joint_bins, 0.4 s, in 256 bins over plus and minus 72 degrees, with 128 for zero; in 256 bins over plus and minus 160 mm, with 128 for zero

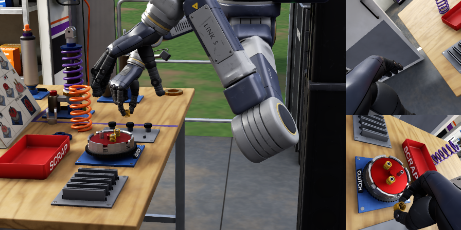R joints 70 82 -107 103 93 -41 -25, 449 -211 112, -1 0 -100, 61 79 -1, 6, tips 15 32 124, 16 60 126, 7 44 63, -10 41 57, -21 40 51. L joints -85 -66 143 127 86 -111 15, 305 368 328, 0 0 -100, -100 0 0, 96, tips 15 12 123, 21 -106 124, 4 -106 125, -13 -107 122, -28 -104 102. Torso joints 565. Base. Camera 61 1433 603, 14 -95 -29, -99 -15 -1

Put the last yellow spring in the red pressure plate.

102 127 132 117 121 128 142 0 128 128 128 128 128 128 128 129 127 128 129 127 128 128 127 128 128 128 128 128 128 128 255 128 128 128 128 128 128 128 128 128 128 128 128 128 128 128 128 128 128 128
